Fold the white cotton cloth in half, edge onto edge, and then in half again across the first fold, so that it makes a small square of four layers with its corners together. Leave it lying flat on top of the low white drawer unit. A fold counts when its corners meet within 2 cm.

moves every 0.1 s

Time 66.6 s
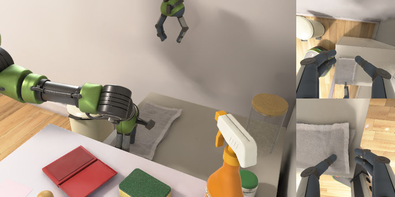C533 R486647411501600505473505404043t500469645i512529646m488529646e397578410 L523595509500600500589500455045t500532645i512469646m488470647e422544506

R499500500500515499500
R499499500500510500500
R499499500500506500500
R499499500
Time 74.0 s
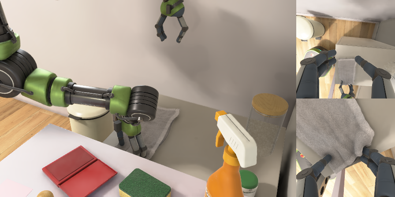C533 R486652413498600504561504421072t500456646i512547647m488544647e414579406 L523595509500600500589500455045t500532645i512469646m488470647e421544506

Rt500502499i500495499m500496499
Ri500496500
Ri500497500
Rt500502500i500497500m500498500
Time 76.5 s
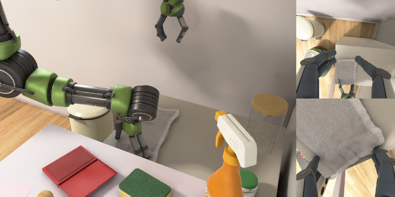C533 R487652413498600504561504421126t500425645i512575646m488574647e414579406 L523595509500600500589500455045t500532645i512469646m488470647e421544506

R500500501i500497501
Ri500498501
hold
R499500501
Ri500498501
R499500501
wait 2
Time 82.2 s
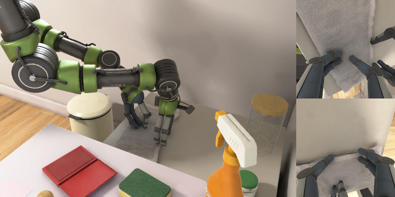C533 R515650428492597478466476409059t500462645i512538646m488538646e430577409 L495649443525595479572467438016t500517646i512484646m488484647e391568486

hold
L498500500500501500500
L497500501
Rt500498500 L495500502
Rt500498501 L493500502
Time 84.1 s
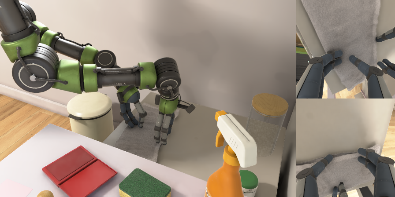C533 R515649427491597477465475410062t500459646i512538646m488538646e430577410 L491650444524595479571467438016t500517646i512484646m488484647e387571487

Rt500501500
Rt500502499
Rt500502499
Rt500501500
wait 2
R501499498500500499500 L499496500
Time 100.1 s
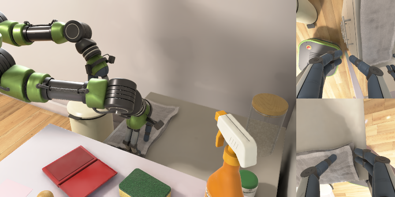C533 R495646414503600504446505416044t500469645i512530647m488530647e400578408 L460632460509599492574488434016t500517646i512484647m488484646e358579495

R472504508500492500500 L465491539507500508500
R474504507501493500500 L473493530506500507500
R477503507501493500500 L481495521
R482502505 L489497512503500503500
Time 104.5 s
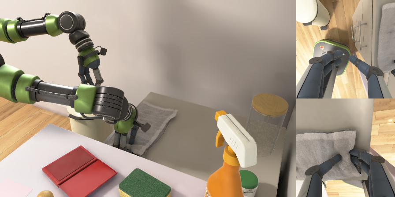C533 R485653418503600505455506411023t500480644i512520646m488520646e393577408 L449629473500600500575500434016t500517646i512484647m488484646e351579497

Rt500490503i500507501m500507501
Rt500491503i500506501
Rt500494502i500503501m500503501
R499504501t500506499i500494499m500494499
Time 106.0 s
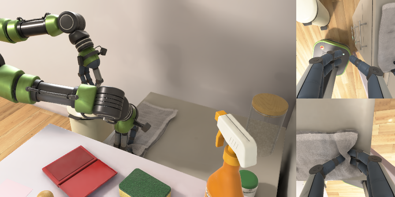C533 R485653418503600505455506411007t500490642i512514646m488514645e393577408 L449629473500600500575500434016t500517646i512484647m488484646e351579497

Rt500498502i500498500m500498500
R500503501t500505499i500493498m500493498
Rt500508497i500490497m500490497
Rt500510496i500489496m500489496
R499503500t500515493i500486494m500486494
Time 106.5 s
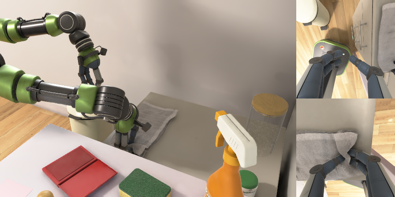C533 R486653419503600505455506411002t500492642i512511645m488510645e393577408 L449629473500600500575500434016t500517646i512484647m488484646e351579497

Rt500518491i500483493m500484493
R499503501t500523486i500479489m500479489
Rt500524486i500478489m500479489
Rm500479489
hold
R499503500
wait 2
R500498502498500502500
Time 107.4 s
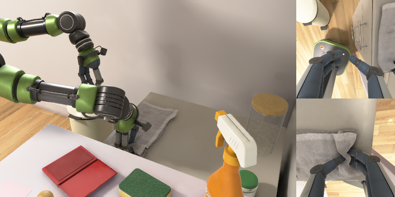C533 R486653419503600505455506411000t500493641i512510645m488510645e393577408 L449629473500600500575500434016t500517646i512484647m488484646e351579497

R502491505495500504500
R506479510489500506500
R509467515485500508500i500478489
R512459520481500509500m500479489
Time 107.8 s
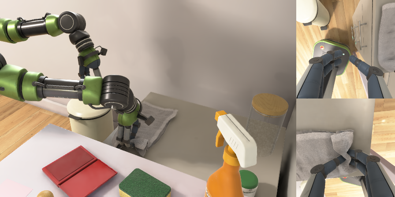C533 R487648421497600496455495411000t500494641i512510645m488510645e396578406 L450629473500600500575500434016t500517646i512484647m488484646e351579497

R513457524479500510500
R516460528478500510500
R518464533478500511500
R520471540479500511500i500477488m500478489
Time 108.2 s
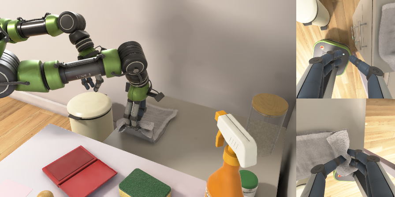C533 R492636429487595473458470414000t500494641i512511645m488510645e409579405 L450629473500600500575500434016t500517646i512484647m488484646e351579497

R522477546480501510500
R524485551484501507500
R525493553490500505500
R525504553497500501500
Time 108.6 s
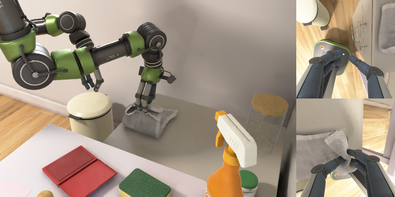C533 R498631441478588457461452422000t500495641i512510645m488509645e428577415 L450629473500600500575500434016t500517646i512484647m488484646e351579497

R524514550502500499500
R521524545506500497500
R518530539507500497500
R513533529506500497500
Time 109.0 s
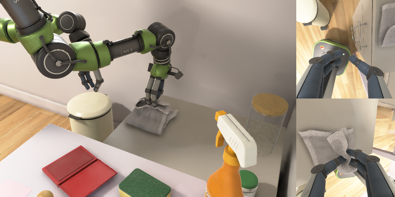C533 R506635456478588458461452421000t500495640i512510645m488509645e438574422 L450629473500600500575500434016t500517646i512484647m488484646e351579497

R509531520505500497500
R505525512
R503518507
hold
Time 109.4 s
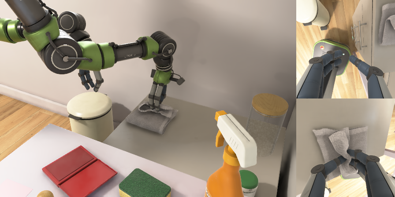C533 R509645463480590462460457419000t500495641i512510645m488509645e441573425 L450629473500600500575500434016t500517646i512484647m488484646e351579497

hold
R499501500
hold
hold
hold
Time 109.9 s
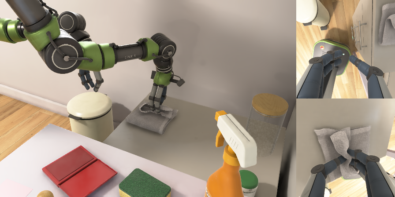C533 R509647464481591462460458419000t500495641i512510645m488509645e441573425 L450629473500600500575500434016t500517646i512484647m488484646e351579497

Rm500480489
Rt500510495i500488494m500490495
Rt500487503i500509500m500510501
Rt500471505i500523501m500525502
Rt500468504i500526501m500528501
Rt500478502i500519501m500520501
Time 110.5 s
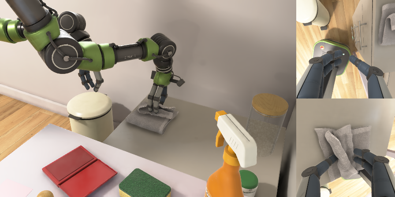C533 R509647464481591462460458419047t500468645i512531646m488531646e441573425 L450629473500600500575500434016t500517646i512484647m488484646e351579497

Rt500491500i500508500m500508500
Rt500498500
hold
R500499500501500499500
R500499500502500499500
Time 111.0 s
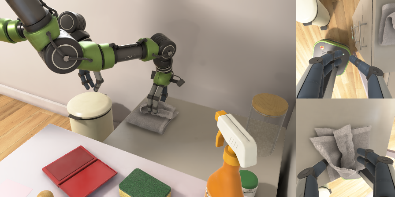C533 R509647464481591462460458419055t500463645i512535646m488535646e441573425 L450629473500600500575500434016t500517646i512484647m488484646e351579497

R499499500505500497500
R499499499508500496500
R499499499511500494500
R499499498514500493500
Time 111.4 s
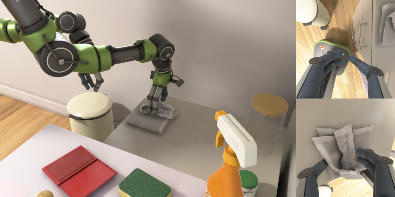C533 R509647464484594469458465416055t500463645i512535646m488535646e438574422 L450629473500600500575500434016t500517646i512484647m488484646e351579497

R499499500516500492500
R499499500517500492500
R500498502518500491500
R502497505518500491500
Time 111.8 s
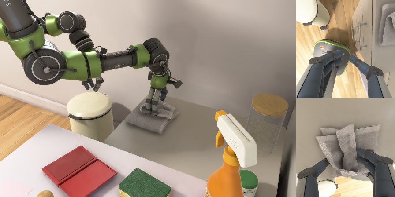C533 R510647464492598484456482412055t500463645i512535646m488535646e430577416 L450629473500600500575500434016t500517646i512484647m488484646e351579497

R506494513517500491500
R510489522516500492500
R509478525
R505466523
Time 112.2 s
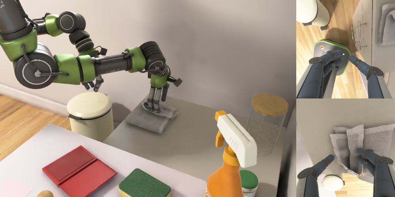C533 R512645469501600502456502410055t500463645i512535646m488535646e427578414 L450629473500600500575500434016t500517646i512484647m488484646e351579497

R497457518501500499500
R490452513498500501500
R486453509497500502500
R485456506496501502500
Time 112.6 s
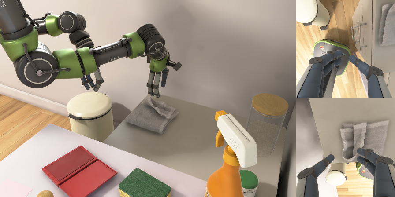C533 R511630475502600503456503410055t500463645i512535646m488535646e427578415 L450629473500600500575500434016t500517646i512484647m488484646e351579497

R487465505
R490475503497500501500
R493485502
hold
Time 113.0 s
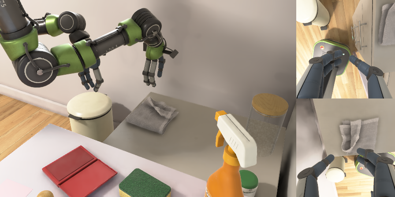C533 R507621476500600500455500411055t500463645i512535646m488535646e427578415 L450629473500600500575500434016t500517646i512484647m488484646e351579497

hold
hold
hold
R501502497501501500500
R503506493502501500500
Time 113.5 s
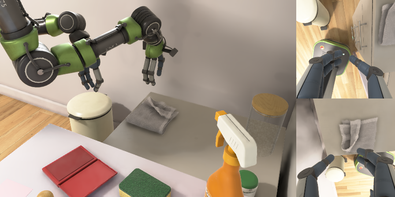C533 R507621476500600500455500411055t500463645i512535646m488535646e427577416 L450629473500600500575500434016t500517646i512484647m488484646e351579497

R506512486504500499500
R509518480505500498500
R512523475506500497500
R513525472507500496500
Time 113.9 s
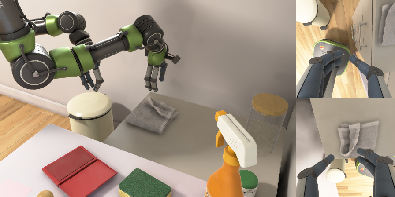C533 R510625471502600504455505411055t500463645i512535646m488535646e425578413 L450629473500600500575500434016t500517646i512484647m488484646e351579497

R513527471507500496500
R514527471507500496500
R513529472506500497500
R513530474505500497500
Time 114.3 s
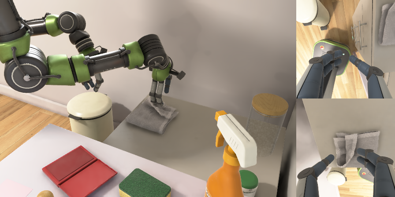C533 R515634462505599512456513411055t500463645i512535646m488535646e423578410 L450629473500600500575500434016t500517646i512484647m488484646e351579497

R511533480504500497500
R510533486
R508526496
R507516505
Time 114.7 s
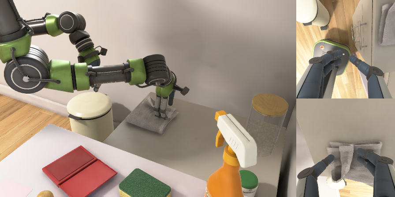C533 R518644457507599515456517412055t500463645i512535646m488535646e424578410 L450629473500600500575500434016t500517646i512484647m488484646e351579497

R507507511
R507502515
R508500517
R508499519
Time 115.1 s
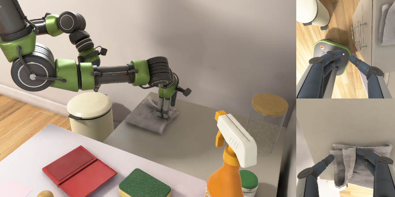C533 R521647461507599515456517412055t500463645i512535646m488535646e428578411 L450629473500600500575500434016t500517646i512484647m488484646e351579497

R509499519
R508499520
R508499520
R509498520
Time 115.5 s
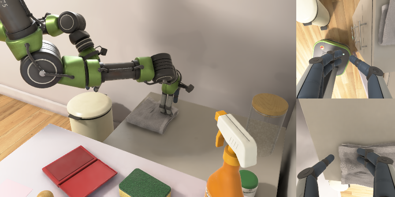C533 R524647467507599515456517412055t500463645i512536646m488535646e432577414 L450629473500600500575500434016t500517646i512484647m488484646e351579497

R508498520
R509497519
R507494517
R506488515
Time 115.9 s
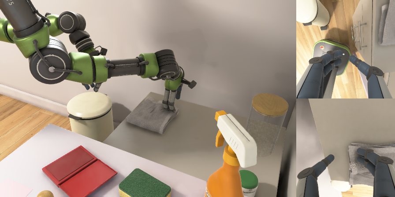C533 R526646473507599515456517412055t500463645i512536646m488535646e437575417 L450629473500600500575500434016t500517646i512484647m488484646e351579497

R503484511
R500480508
R494478510499500501500
R488476513497500502500
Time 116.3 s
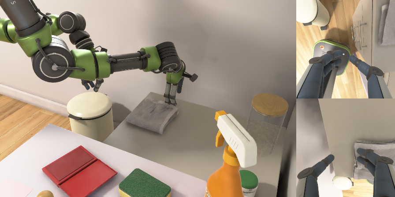C533 R527642476508599515456517412055t500463645i512535646m488535646e437575418 L450629473500600500575500434016t500517646i512484647m488484646e351579497

R482474517495500503500
R478472519493500503500
R477471520493500503500
R477472519493500503500
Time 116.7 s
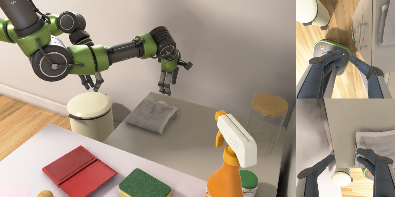C533 R522634481505599510456511411055t500463645i512536646m488535646e435575419 L450629473500600500575500434016t500517646i512484647m488484646e351579497

R482478515494501503500
R487484511
R492490506
R496494503499500501500
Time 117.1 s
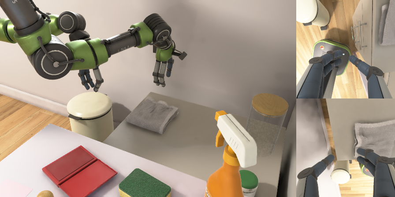C533 R517627486502600504455504411055t500463645i512535646m488535646e435575421 L450629473500600500575500434016t500517646i512484647m488484646e351579497

hold
hold
hold
R500503497499499500500t500504500i500496500m500496500
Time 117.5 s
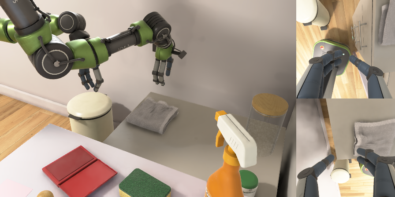C533 R516626486501600503455503411055t500463645i512535646m488535646e435575422 L450629473500600500575500434016t500517646i512484647m488484646e351579497

R502507493497499501500t500505500i500495500m500495500
R505513486495499502500m500495500
R508518481493500503500t500505500i500495500m500495500
R509522477492500504500t500505500i500495500m500495500
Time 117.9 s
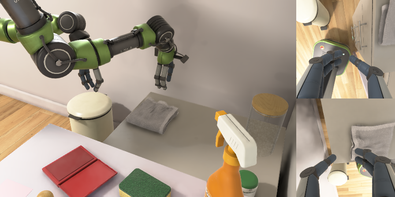C533 R518631482499600498456498410044t500469645i512530646m488530647e437574422 L450629473500600500575500434016t500517646i512484647m488484646e351579497

R509525475492500504500t500501500i500499500m500499500
R509526474492500504500t500508498i500494499m500494499
R509526475492500503500t500502500i500498500m500498500
R508528478493500503500t500507499i500494499m500494499
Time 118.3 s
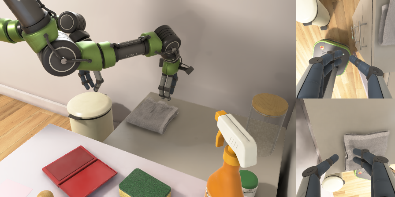C533 R521638475495599490456489411035t500474644i512526646m488526646e441573423 L450629473500600500575500434016t500517646i512484647m488484646e351579497

R506528483494500502500t500498501i500501500m500501500
R504525489
R502519494i500502501
R500514497m500501501
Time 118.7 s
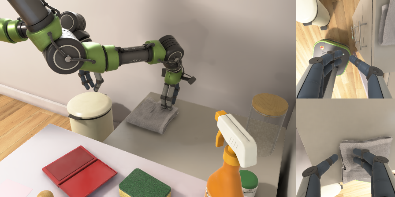C533 R522646470493599485456484412036t500473645i512526646m488526646e444572423 L450629473500600500575500434016t500517646i512484647m488484646e351579497

R500510499
R499508500
R499507500
R499506500
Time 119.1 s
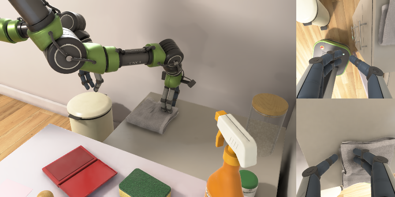C533 R523650470493599485456484412037t500472645i512526647m488526647e444572424 L450629473500600500575500434016t500517646i512484647m488484646e351579497

R499504500
hold
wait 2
R499500499t500502500i500498500m500498500
R499500498t500505499i500495499m500495499
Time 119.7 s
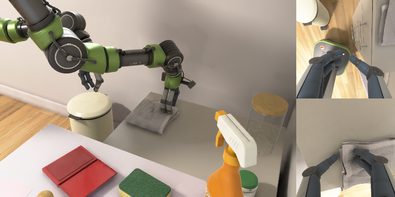C533 R522651470493599485456483412036t500473645i512526647m488526647e445572424 L450629473500600500575500434016t500517646i512484647m488484646e351579497

R498500497t500501500i500499500m500499500
R498499497t500504499i500496499m500496499
R498499497t500508498i500493498m500493498
R497499496t500512496i500490497m500490497
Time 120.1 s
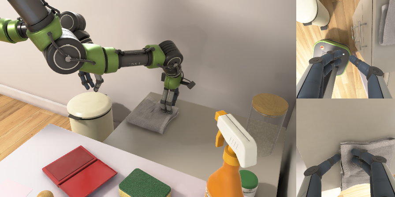C533 R522651469493599485456484412024t500480644i512521645m488521645e444572423 L450629473500600500575500434016t500517646i512484647m488484646e351579497

R497499496t500510497i500491498m500491498
Rt500507498i500493499m500493499
R498498497t500505499i500495499m500494499
R498498497t500504499i500495499m500495499
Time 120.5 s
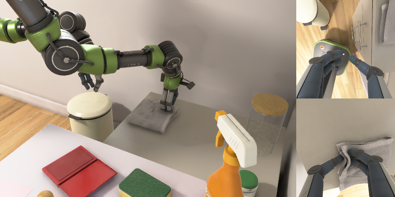C533 R522650468493599485456484412008t500488641i512513644m488514644e443572422 L450629473500600500575500434016t500517646i512484647m488484646e351579497

R498498496m500495499
R497499497t500504500i500496500
R498499497m500496500
R498499498t500504499i500496499m500496499
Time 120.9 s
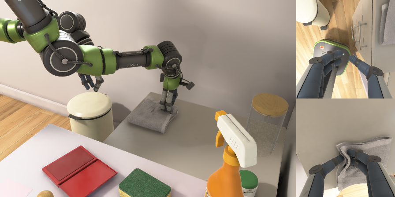C533 R521650467493599485456484412005t500490642i512511644m488511644e442573422 L450629473500600500575500434016t500517646i512484647m488484646e351579497

Rt500505499i500495499m500495499
R499499499m500494499
Ri500495499
Rt500506498i500494498m500494498
Rt500507498m500494498
Ri500494498
hold
Rt500507497i500493498m500493498
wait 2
R499496499t500508497m500493497
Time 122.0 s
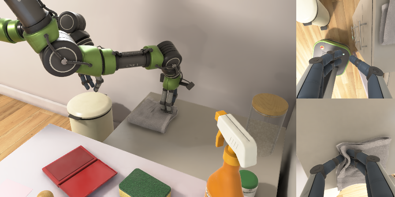C533 R521650467493599485456484412003t500490643i512510645m488510646e442573422 L450629473500600500575500434016t500517646i512484647m488484646e351579497

R499493499500500501500
R499489497
R499486495i500493497
R500485493
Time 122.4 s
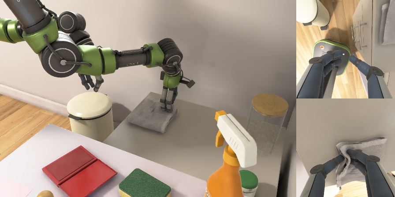C533 R521648466492599485456483412003t500490643i512510645m488510645e441573421 L450629473500600500575500434016t500517646i512484647m488484646e351579497

R501485492
R501488492
R501491493
hold
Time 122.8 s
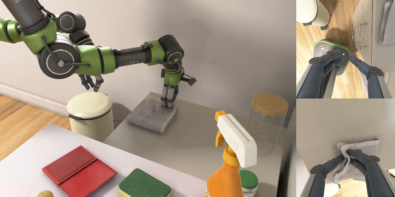C533 R521643464492599485456483412003t500490643i512510645m488510645e441574420 L450629473500600500575500434016t500517646i512484647m488484646e351579497

hold
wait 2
R498502501500501499500
R498505502
R497509503
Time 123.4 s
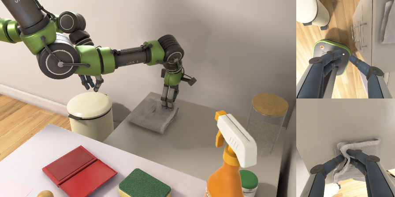C533 R521644464492599485456483412003t500490643i512510645m488510645e440574420 L450629473500600500575500434016t500517646i512484647m488484646e351579497

R497511504
R497512504
R497512504
R498510504
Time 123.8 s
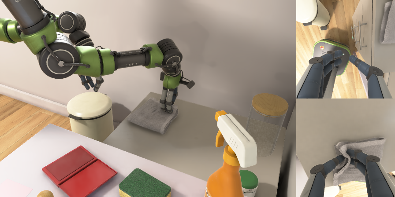C533 R521648465493599485455483412003t500490643i512510645m488510645e441574420 L450629473500600500575500434016t500517646i512484647m488484646e351579497

R498507503
R499504502t500500499i500500499m500500499
R499502501t500486502i500513501m500513501
Rt500477502i500521501m500522501
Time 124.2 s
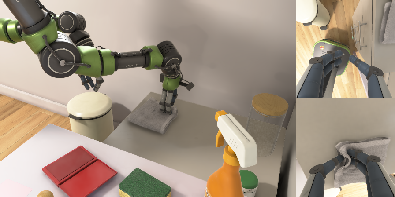C533 R521649466493599485455484412005t500489643i512511645m488511645e441573421 L450629473500600500575500434016t500517646i512484647m488484646e351579497

Rt500477502i500521501m500521501
Rt500486500i500517500m500516500
Rt500495500i500507500m500507500
Ri500502500m500502500
